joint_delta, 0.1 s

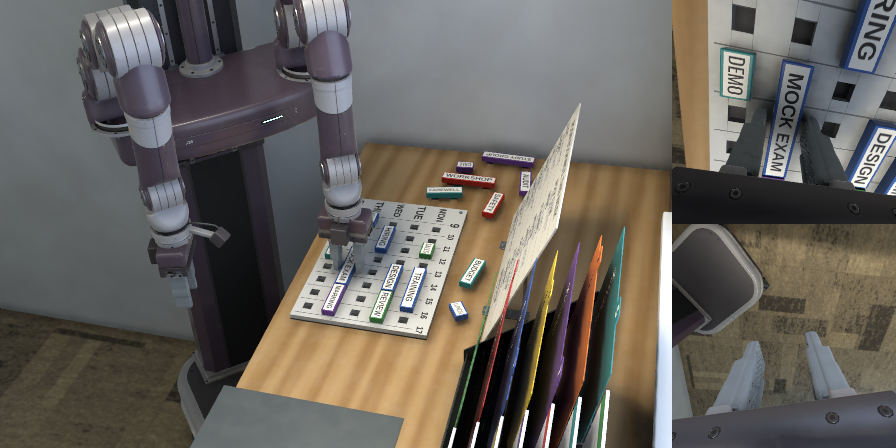R joints 0 50 9 133 0 -12 116, 317 -188 77, 0 0 -100, 90 -43 0, 42. L joints -12 22 77 77 -1 4 -29, 319 132 16, 0 0 -100, 67 75 0, 35. Torso joints 811. Base. Camera 1584 -374 1106, -75 29 -59, 41 91 -8

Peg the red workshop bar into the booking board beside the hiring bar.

R500500500500500499500500 L502489500509501502497500 B500500500
